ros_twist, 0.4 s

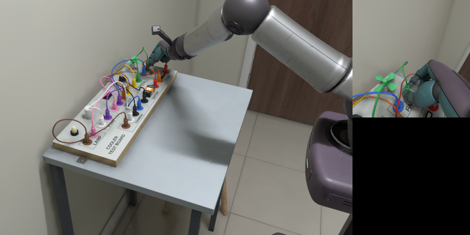R 711 -297 875, 59 5 -81, 25 -96 12, 0, tips 16 36 124, 16 58 126, 6 44 67, -10 41 59, -21 40 52. Base. Camera 288 787 1534, 22 -76 -61, -94 -32 7

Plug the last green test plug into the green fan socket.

twist: {linear: {x: 0.011, y: -0.002, z: 0.025}, angular: {x: -0.01, y: 0.69, z: -0.04}}
gripper: {position: 0.007}
thumb: {thumb_x: -0.002, thumb_y: -0.016, thumb_z: 0.002}
index: {index_x: -0.001, index_y: 0.015, index_z: 0.002}
middle: {middle_x: 0.001, middle_y: 0.001, middle_z: 0.010}
ring: {ring_x: 0.000, ring_y: 0.000, ring_z: 0.006}
little: {little_x: -0.002, little_y: -0.003, little_z: 0.006}
cmd_vel: {linear: {x: 0.000, y: 0.000}, angular: {z: 0.000}}
